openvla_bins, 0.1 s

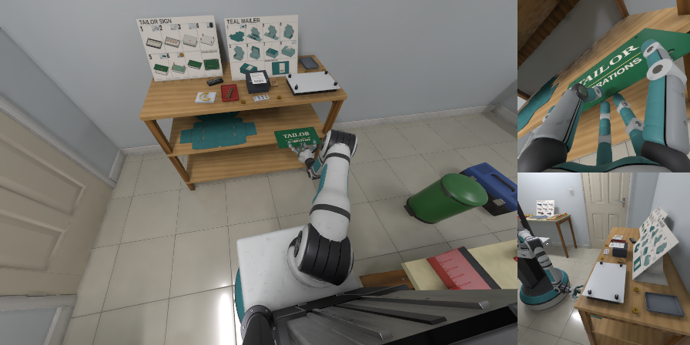R 285 -178 1159, -17 -72 67, 3 68 74, 25, tips 0 -12 147, 86 -28 146, 14 21 155, -12 22 155, -86 -27 146. Base. Head -11 55. Camera 1363, 0 -57 -82

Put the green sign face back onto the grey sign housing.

127 120 134 127 128 130 41 128 128 128 128 128 128 128 128 128 128 128 128 128 128 128 128 128 128 128 128
